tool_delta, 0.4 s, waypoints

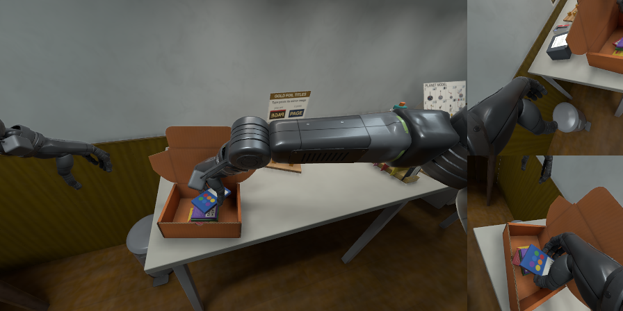R -63 327 288, -1 100 1, -76 -1 65, 50, tips 15 11 124, 21 76 125, 4 77 125, -12 76 121, -27 73 109. L -405 305 338, 0 100 0, -41 0 -91, 64, tips 15 -7 124, 21 -86 126, 4 -86 125, -13 -87 122, -26 -82 111. Base. Camera 447, 0 57 82, 100 0 0

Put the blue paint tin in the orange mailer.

R513522502499500513485t500512499i500493499m500497500r500500500l500500500 L499500500500500498501t500500500i500500500m500500500r500499500l500497499 B500500500
